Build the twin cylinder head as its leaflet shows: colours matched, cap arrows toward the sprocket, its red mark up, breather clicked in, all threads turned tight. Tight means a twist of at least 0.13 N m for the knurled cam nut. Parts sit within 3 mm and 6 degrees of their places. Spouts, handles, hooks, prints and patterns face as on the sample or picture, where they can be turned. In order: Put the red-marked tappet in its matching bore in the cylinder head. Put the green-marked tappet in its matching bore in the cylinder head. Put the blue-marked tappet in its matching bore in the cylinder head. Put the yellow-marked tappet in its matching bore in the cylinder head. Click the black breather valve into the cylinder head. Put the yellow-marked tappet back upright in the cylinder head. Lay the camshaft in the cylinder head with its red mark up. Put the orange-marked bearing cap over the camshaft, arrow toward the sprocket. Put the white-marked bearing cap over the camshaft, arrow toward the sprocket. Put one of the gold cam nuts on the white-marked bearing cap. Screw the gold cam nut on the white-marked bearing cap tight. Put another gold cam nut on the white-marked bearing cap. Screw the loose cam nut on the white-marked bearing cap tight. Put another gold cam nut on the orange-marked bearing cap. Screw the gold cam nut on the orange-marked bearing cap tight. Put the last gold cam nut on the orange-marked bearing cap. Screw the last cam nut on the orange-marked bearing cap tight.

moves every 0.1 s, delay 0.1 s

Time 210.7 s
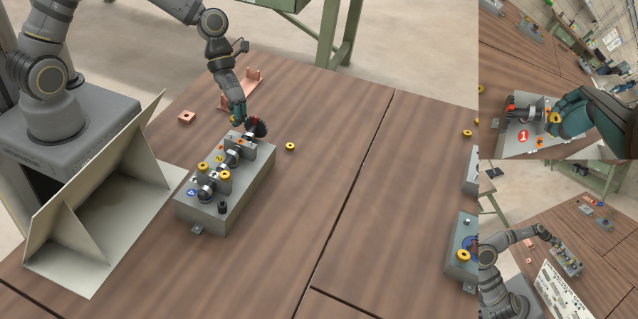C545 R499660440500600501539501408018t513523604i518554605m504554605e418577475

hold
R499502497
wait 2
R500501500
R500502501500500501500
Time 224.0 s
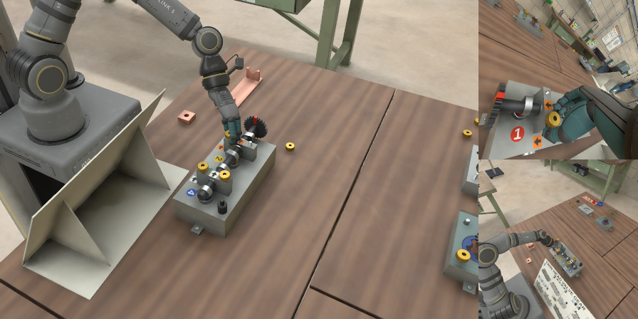C545 R499666439500600500538500408034t513516604i518562605m503563605e420579477

Rt500502500i500499500m500499500
Rt500508498i500495499m500496499
Rt501514496i500491498m500494499
Rt502522493i500486496m500492498
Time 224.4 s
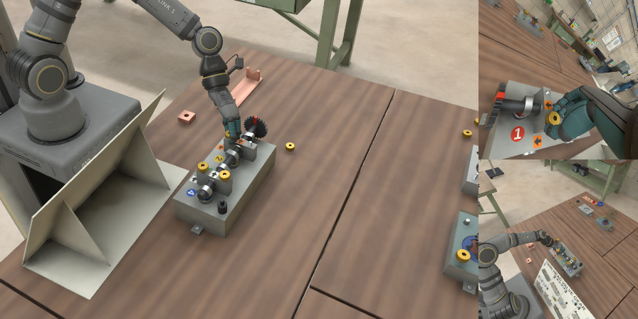C545 R498666439500600500538500408022t513523603i518555604m503559604e420579477

hold
R499499497500503500500t502521492i499487496m500495499
R499499497500519500500t502521492m500495499
R499499497500538500500t502522492i499486496
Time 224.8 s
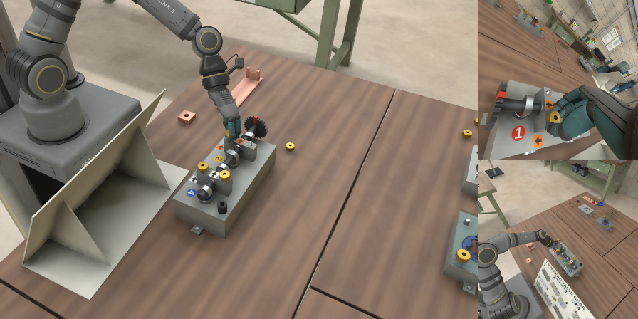C545 R498666439500600500537500407017t513525603i518554604m503555603e421579477

R499500497500553500500
R499500497500559500500
R498500498500560501500t506522492
R497500498500557501500
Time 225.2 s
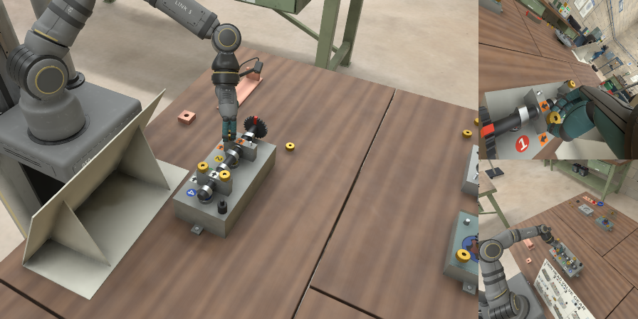C545 R499666439501600500479500402016t508525603i519553604m503554604e432590481

R497500499500540501500t510522492
R497500499500522501500
Rt513522492
hold
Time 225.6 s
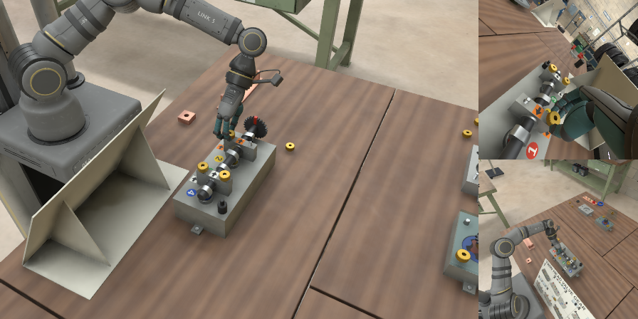C545 R498666439500600500440500420015t506526603i519553604m503554604e439597478

Rt514522491
Rt512517494i498490496m500497499
Rt504506499i499497499m500499500
Rt500499500i500501500m500501500
Rt500499500m500502500
Rt501498500i500502500m500503500
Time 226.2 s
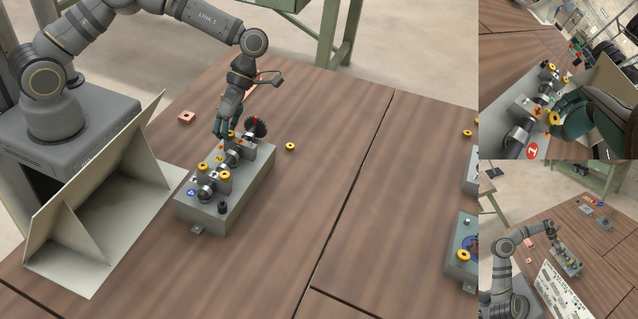C545 R498666439500600500440500420019t505523603i519555605m503554604e439597478

Rt501498500i500502500m500503500
Rt502495500i500505500m500505500
Rt505494501i499504500m500503501
Rt505496501i499504500m500503501
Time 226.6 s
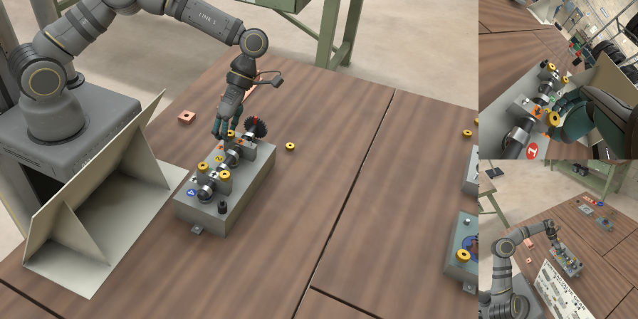C545 R498666439500600500439500420027t507519603i519559605m503559604e439597478

Rt505498501
Ri499501501
hold
hold
R499491499t501497500i500504500m501504501
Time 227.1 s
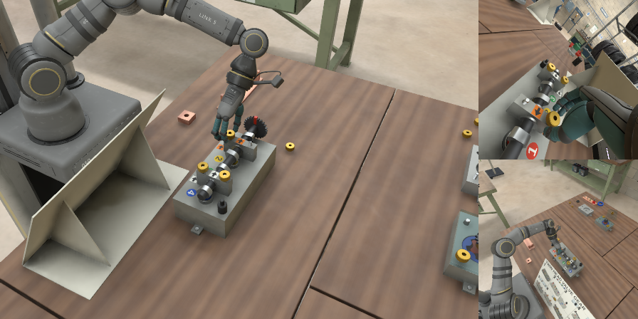C545 R498666439500600500439500420031t512517604i518561606m503560605e439597478

R501483500500498499500
R510474504500492499500
R519472508500484500500
R528476513500479500500
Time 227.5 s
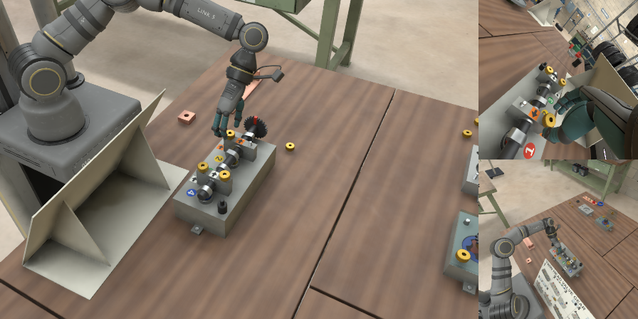C545 R500660440500600500443500418038t513514604i518565606m504564605e438595478

R532483515501477500500
R534491515501477500500
R534496515500476500500
R533501514500476500500
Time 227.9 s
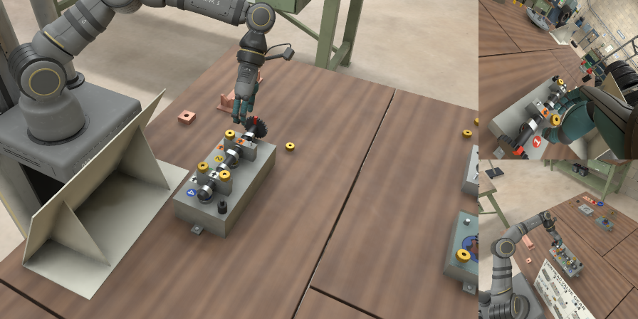C545 R511654445500600500467500406038t513514604i518565606m504564605e440597477

R532505515500476500500
R530509513500477500500
R529512513500477499500
R527516512500477499500
